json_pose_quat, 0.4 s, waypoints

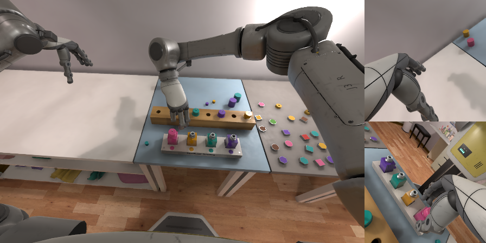R 489 45 125, 0 2 -100, -91 -41 -1, 50, tips 13 18 134, 26 84 135, 6 84 135, -11 44 71. L 608 441 234, 0 0 -100, -100 0 0, 104, tips 9 10 133, 25 -112 135, 6 -113 135, -11 -113 131. Base. Camera 133 9 539, 64 5 -77, 7 -100 0
{"right": {"position": [0.489, 0.045, 0.125], "rotation": [0.007, -0.839, 0.543, 0.006], "gripper": 0.050, "thumb": [0.013, 0.018, 0.134], "index": [0.026, 0.084, 0.135], "middle": [0.006, 0.084, 0.135], "ring": [-0.011, 0.044, 0.071]}, "left": {"position": [0.608, 0.441, 0.234], "rotation": [0.001, 0.707, -0.707, -0.001], "gripper": 0.104, "thumb": [0.009, 0.010, 0.133], "index": [0.025, -0.112, 0.135], "middle": [0.006, -0.113, 0.135], "ring": [-0.011, -0.113, 0.131]}, "base": [0.000, 0.000, 0.000]}

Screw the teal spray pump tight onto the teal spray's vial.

{"right": {"position": [0.510, 0.030, 0.125], "rotation": [0.001, -0.992, 0.124, 0.001], "thumb": [0.013, 0.017, 0.134], "index": [0.026, 0.083, 0.135], "middle": [0.006, 0.083, 0.135]}, "left": {"rotation": [0.001, 0.707, -0.707, 0.000]}}
